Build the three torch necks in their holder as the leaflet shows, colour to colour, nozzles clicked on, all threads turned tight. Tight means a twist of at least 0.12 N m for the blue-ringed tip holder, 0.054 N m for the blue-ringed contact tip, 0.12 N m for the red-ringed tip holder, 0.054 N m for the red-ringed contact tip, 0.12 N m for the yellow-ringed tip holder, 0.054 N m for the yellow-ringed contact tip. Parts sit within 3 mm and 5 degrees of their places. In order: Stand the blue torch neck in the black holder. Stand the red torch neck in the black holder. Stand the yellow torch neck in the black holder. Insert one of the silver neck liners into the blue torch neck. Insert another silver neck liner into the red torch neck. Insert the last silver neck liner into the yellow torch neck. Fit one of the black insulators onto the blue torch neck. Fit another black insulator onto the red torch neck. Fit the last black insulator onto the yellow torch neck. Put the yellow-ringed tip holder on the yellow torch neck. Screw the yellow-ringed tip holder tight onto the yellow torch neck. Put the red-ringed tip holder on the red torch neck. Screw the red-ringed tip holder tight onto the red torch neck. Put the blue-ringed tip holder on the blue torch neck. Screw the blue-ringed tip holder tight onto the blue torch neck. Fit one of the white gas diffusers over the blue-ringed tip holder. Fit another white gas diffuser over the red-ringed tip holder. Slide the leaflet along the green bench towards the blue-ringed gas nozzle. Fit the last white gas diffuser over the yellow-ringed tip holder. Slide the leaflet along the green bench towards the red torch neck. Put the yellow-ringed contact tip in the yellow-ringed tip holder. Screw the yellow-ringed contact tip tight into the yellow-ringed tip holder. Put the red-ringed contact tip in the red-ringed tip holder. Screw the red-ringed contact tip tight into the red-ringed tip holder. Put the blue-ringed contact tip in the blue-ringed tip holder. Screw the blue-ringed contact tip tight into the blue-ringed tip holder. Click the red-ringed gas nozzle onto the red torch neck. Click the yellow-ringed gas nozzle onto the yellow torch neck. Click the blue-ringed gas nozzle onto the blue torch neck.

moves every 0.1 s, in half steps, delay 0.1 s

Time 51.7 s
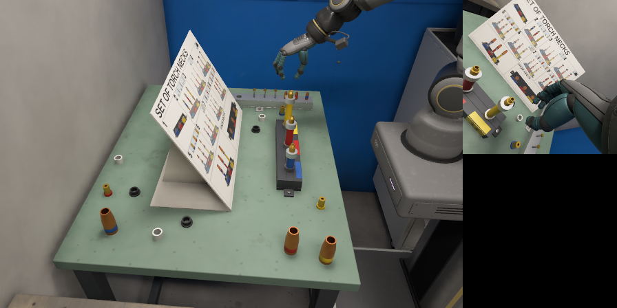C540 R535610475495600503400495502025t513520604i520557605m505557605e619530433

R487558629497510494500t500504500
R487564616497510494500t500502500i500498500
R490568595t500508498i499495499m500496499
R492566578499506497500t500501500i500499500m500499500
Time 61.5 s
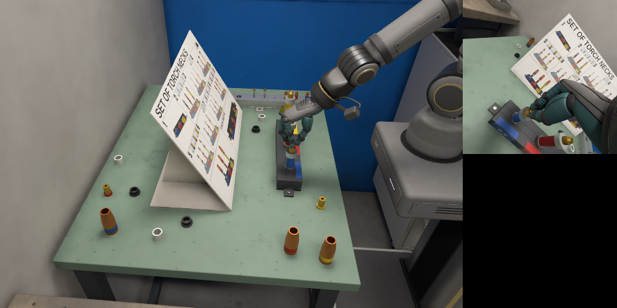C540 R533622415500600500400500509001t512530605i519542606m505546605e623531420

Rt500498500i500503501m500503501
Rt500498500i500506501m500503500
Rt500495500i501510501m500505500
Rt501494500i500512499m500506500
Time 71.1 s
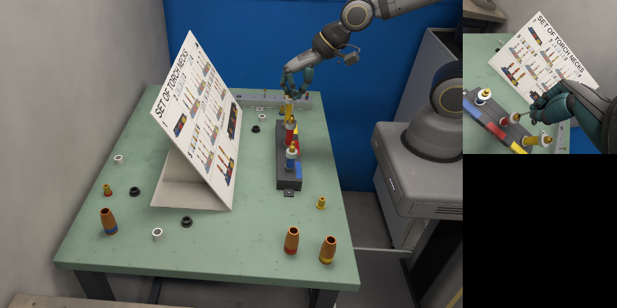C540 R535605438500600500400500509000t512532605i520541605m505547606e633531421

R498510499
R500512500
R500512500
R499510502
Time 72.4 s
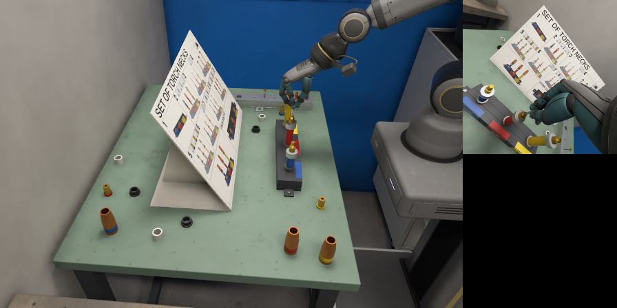C540 R535613437500600500400500509000t512532605i520541605m505547606e629530423

R499532502
hold
hold
hold
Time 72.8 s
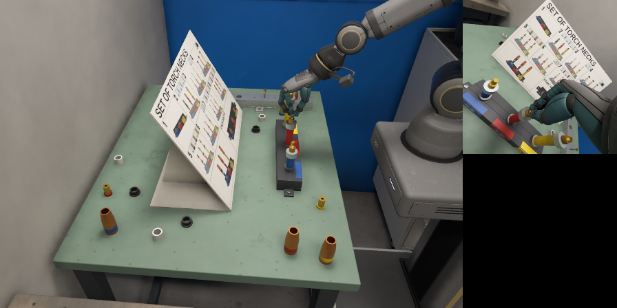C540 R535617437500600500400500509000t512532604i520541605m505547606e627530424

R499500502
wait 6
Rt501502499i500501500m500499499
Rt500501500i500501500m500499500
Rt500499500m500501500
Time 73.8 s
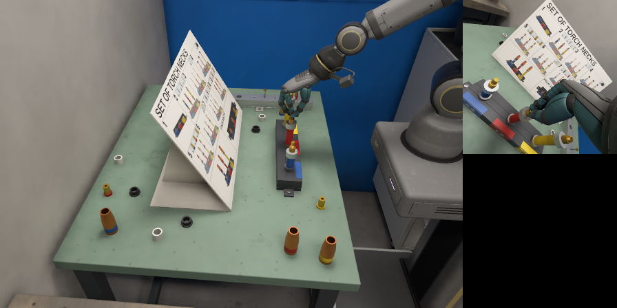C540 R535617437500600500400500509000t512531605i519540605m505547605e627530424

Rt500498500i500503501m500502500
Rt500498500i500504501m500503500
Rt500497500i501505501m500503500
Rt500493500i502516500m500509500
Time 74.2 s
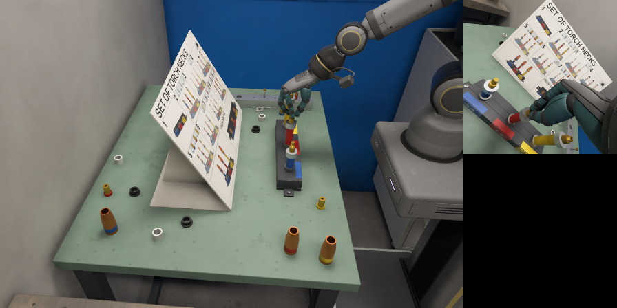C540 R535617437500600500400500509005t512528605i519541605m505550606e627530424

Rt501495500i501519499m500506500
Rt501497500i500514500m500503500
Ri500504500
hold
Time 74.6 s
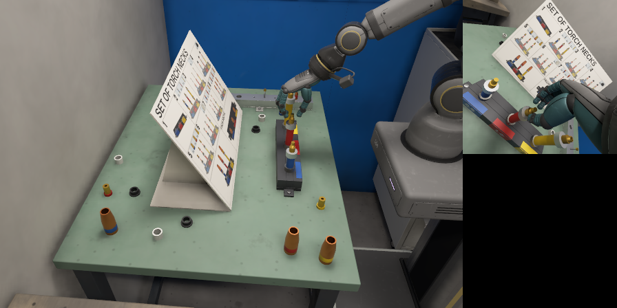C540 R535617437500600500400500509020t513524605i520557606m505555606e627530424

hold
R499488502
R497468505
R495450527
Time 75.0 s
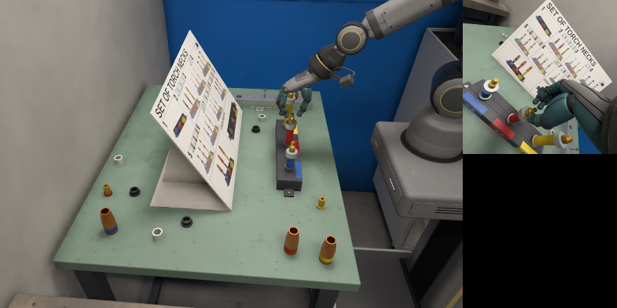C540 R535615438500600500400500509019t513524605i520555605m505555606e628530424

R489444562
R482452604
R477470635
R475492655
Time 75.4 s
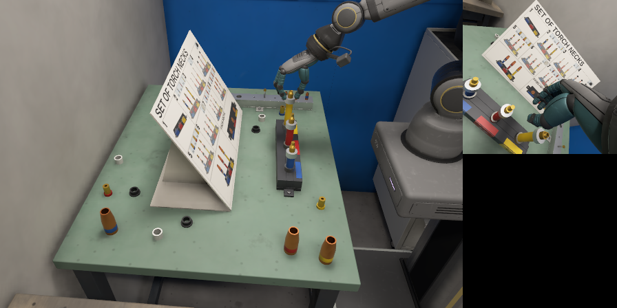C540 R533607451500600500400500509019t513524605i520555605m505555606e626530426

R473510663
R475526664
R474538661
R476550649
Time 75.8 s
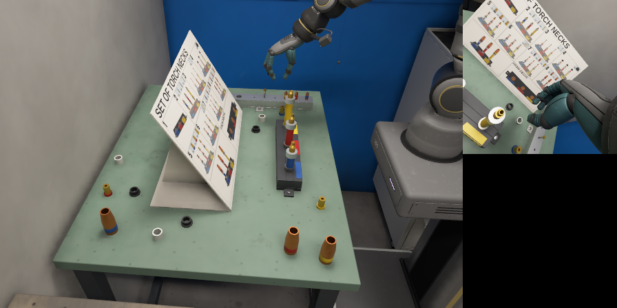C540 R529610478501600499400501509018t513524605i520555605m505555606e613531436

R477558633e426538581
R482564613
R485568590
R489568567
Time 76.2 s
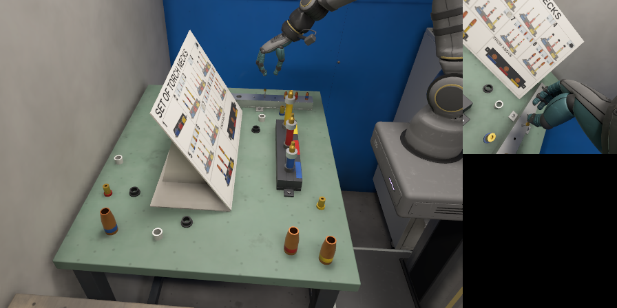C540 R525622499501600499400501509018t513524605i520555605m505555606e601538449

R492566544
R496556525
R498544512
R498528504
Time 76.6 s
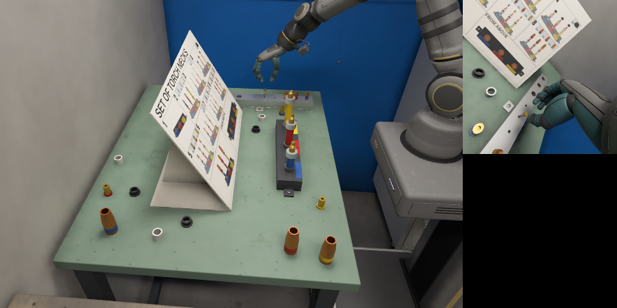C540 R525631504500600500400500509018t513524605i520555605m505555606e597543456

R498516499
R498506499
hold
hold
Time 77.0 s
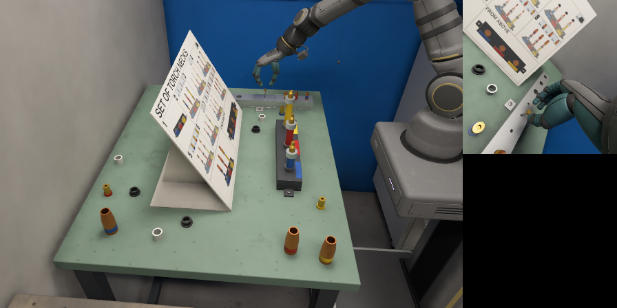C540 R525632504500600500400500509018t513524605i520555605m505555606e597543457

R500500500
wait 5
R501500498
hold
hold
hold
R500512500
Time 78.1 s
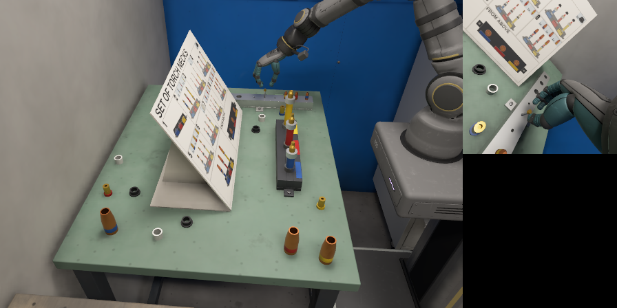C540 R525632504500600500400500509018t513524605i520555605m505555606e597543457

R498524499
R498530499
R498524499
R500514500
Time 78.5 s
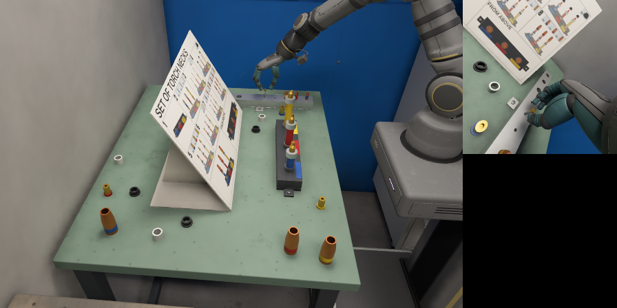C540 R525637503500600500400500509018t513524605i520555605m505555606e596545458

R500508500
hold
hold
hold
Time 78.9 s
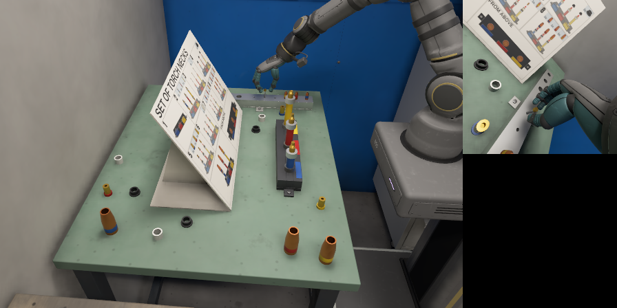C540 R525638503500600500400500509018t513524605i520555605m505555606e596545459

Rt500504500i500497500m500496500
Rt500506500i500494500m500494500
Rt500506500m500494500
Rt500506500i500494500m500494500
Rt500505500i500494500m500494500
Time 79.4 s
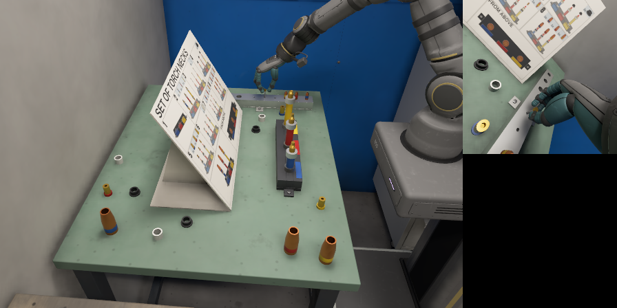C540 R525637503500600500400500509006t513530605i520549606m505548606e596545459

Rt500505500i500494500m500494500
Rt500502499m500498499
Rt500504499i499499499
R500496500
